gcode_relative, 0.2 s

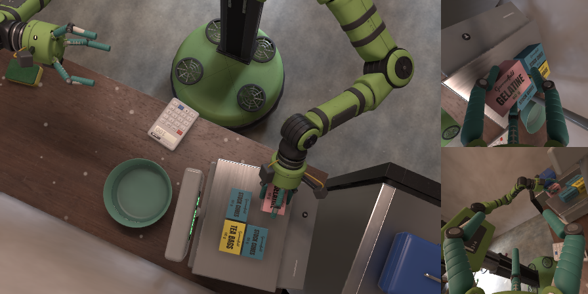R 436 -118 406, -19 98 -7, 97 18 -17, 102. L 552 358 189, 65 13 -75, 73 15 66, 62. Camera 619 239 1153, -15 -7 -99, -41 91 0

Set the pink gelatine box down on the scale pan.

T1 G91 G1 X0.0 Y0.1 Z0.0 A0.0 B0.0 C0.0 S102.0
T2 G91 G1 X-1.2 Y0.2 Z-18.0 A0.0 B0.0 C0.0 S61.0
